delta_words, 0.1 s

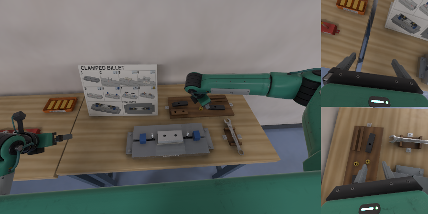R 239 564 465, 47 86 19, 35 1 -93, 46. L -453 540 250, -7 86 51, 99 0 13, 110. Base. Head -4 52. Camera 1543, 0 79 61, 100 0 0

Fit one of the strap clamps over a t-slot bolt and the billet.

R right 46 down 30 away 29 cw 12 L right 0 tipaway 0 B500500500 E501500
